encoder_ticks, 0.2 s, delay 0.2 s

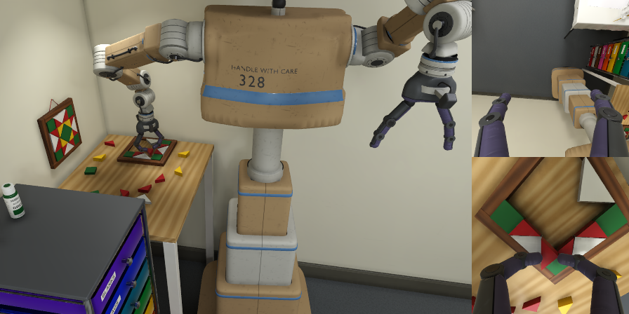R joints -47 63 -96 84 55 -14 -53, -246 -466 42, 0 0 -100, -61 79 0, 21, tips 0 -20 130, 0 18 131. L joints 137 22 -123 85 -84 44 -127, 409 257 480, 0 0 -100, 0 -100 0, 126, tips 0 75 146, 0 -74 147. Torso joints 656. Base. Camera 1068 -95 840, -85 -1 -53, -2 100 3
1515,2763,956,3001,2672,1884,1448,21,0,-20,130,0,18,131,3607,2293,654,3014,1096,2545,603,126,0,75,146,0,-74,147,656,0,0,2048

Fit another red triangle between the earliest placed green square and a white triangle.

1521,2751,961,2982,2659,1886,1457,6,0,-14,127,0,10,127,3607,2293,654,3014,1096,2544,604,126,0,75,146,0,-74,147,656,0,0,2048
